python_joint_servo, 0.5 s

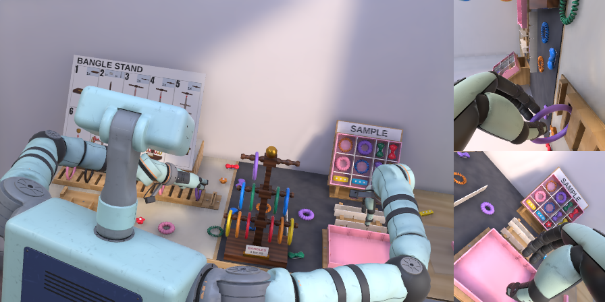R joints 75 74 -52 79 103 -68 25, 653 -359 934, 0 0 -100, 96 28 0, 38, tips 12 14 104, 18 65 106, 3 65 105. L joints 81 51 -88 76 3 -6 39, 707 143 797, 72 4 -69, -23 95 -19, 12, tips 13 -27 105, 18 -51 105, 4 -52 105. Torso joints 172. Base. Camera -542 -430 1801, 79 31 -53, 41 -91 9
right.servo_j([1.304, 1.289, -0.906, 1.373, 1.804, -1.194, 0.431])
right.gripper.move(0.038)
right.move_thumb(0.012, 0.014, 0.104)
right.move_index(0.018, 0.065, 0.106)
right.move_middle(0.003, 0.065, 0.105)
left.servo_j([1.408, 0.897, -1.530, 1.330, 0.048, -0.107, 0.683])
left.gripper.move(0.012)
left.move_thumb(0.013, -0.027, 0.105)
left.move_index(0.018, -0.051, 0.105)
left.move_middle(0.004, -0.052, 0.105)
torso.move(0.172)
base.move(0.000, 0.000, 0.000)

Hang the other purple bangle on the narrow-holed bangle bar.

left.gripper.move(0.000)
left.move_thumb(0.013, -0.034, 0.105)
left.move_index(0.018, -0.046, 0.105)
left.move_middle(0.004, -0.045, 0.105)
